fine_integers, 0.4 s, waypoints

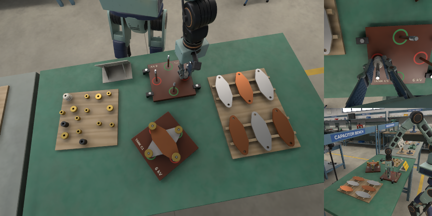R 323 340 43, -1 0 -100, 58 -82 0, 26. Base. Camera 687 334 602, -31 -10 -94, -22 97 -3
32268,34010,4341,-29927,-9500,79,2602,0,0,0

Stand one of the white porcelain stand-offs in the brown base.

32257,34019,4364,-29946,-9514,41,3724,-1,0,0
